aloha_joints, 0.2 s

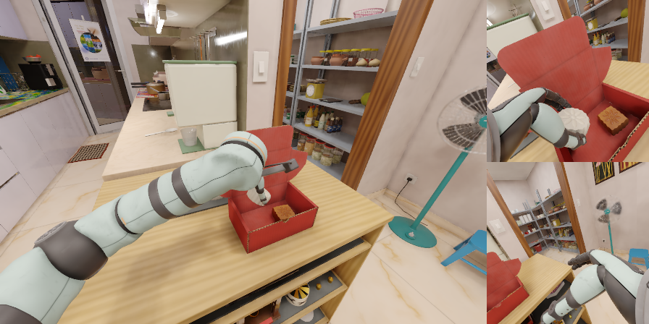R joints -39 48 96 140 129 -74 96, 295 -421 244, 61 64 -46, 71 -70 -3, 81, tips 13 -10 103, 18 89 104, 3 90 105. L joints 94 25 -46 94 80 -118 130, 589 -69 143, 10 -36 -93, -98 -19 -4, 48, tips 12 -10 105, 18 -70 106, 3 -70 106. Torso joints 140. Base. Camera 232 -6 433, 87 -5 -49, -5 -100 1
[1.635, 0.437, -0.800, 1.647, 1.401, -2.056, 2.262, 0.59, 0.012, -0.010, 0.105, 0.018, -0.070, 0.106, 0.003, -0.070, 0.106, -0.678, 0.846, 1.678, 2.440, 2.246, -1.288, 1.673, 1.00, 0.013, -0.010, 0.103, 0.018, 0.089, 0.104, 0.003, 0.090, 0.105, 0.140, 0.000, 0.000, 0.000]

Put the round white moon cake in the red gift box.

[1.621, 0.379, -0.819, 1.547, 1.316, -1.955, 2.149, 0.40, 0.013, -0.015, 0.105, 0.018, -0.066, 0.105, 0.003, -0.067, 0.105, -0.677, 0.845, 1.678, 2.441, 2.247, -1.288, 1.673, 1.00, 0.013, -0.010, 0.103, 0.018, 0.089, 0.104, 0.003, 0.090, 0.105, 0.140, 0.000, 0.000, 0.000]
